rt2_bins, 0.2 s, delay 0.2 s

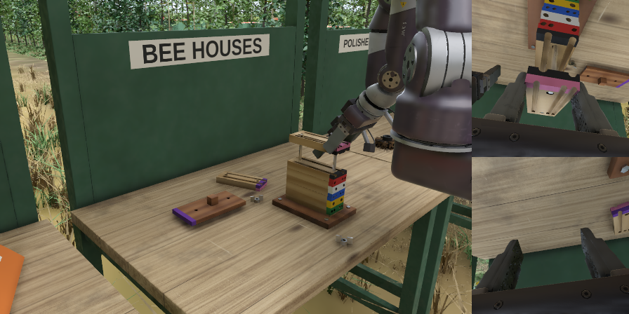R 507 -189 113, 64 1 -77, -1 100 0, 76. L 365 -23 203, 58 0 -82, 0 100 0, 57. Base. Camera -160 808 514, 69 -64 -34, -68 -73 0

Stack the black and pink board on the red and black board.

0 128 128 128 128 128 128 48 128 128 128 128 128 128 127 128 128 128
